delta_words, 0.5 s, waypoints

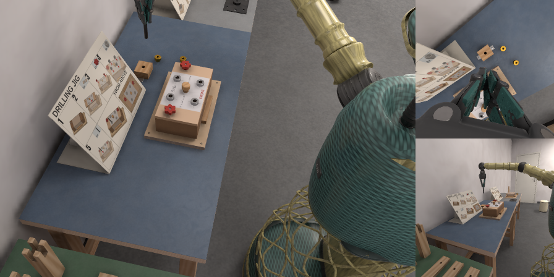R -169 809 1169, 0 100 0, 89 0 46, 8. Base. Camera 1115, 6 79 61, 100 -7 0

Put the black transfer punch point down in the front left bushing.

R right 90 up 10 near 105 tipaway 0 close 8 B500500500
